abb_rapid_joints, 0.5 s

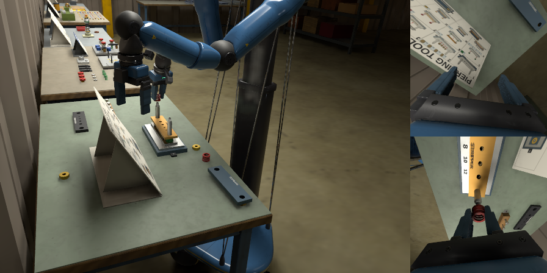R joints 9 -28 138 -16 -110 89, 238 -298 178, -6 -25 -97, 97 -23 0, 29. L joints -21 49 67 0 -115 21, 639 -3 326, 0 0 -100, 0 100 0, 94. Torso joints 845. Base. Camera 1257 710 691, -73 -52 -44, -60 79 5
T_ROB_R: MoveAbsJ [8.8,-28.2,137.8,-15.9,-110.1,89.1], vmax, fine, tool0;
T_ROB_R: g_MoveTo 28.8;
T_ROB_L: MoveAbsJ [-21.4,48.7,66.6,0.0,-115.2,21.4], vmax, fine, tool0;
T_ROB_L: g_MoveTo 94.0;
Set_torso [845.0];
Set_base [0.0,0.0,0.0];

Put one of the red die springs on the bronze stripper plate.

T_ROB_R: MoveAbsJ [8.0,-28.3,136.7,-15.8,-109.0,89.8], vmax, fine, tool0;
T_ROB_R: g_MoveTo 0.4;
Set_base [0.0,0.1,0.0];
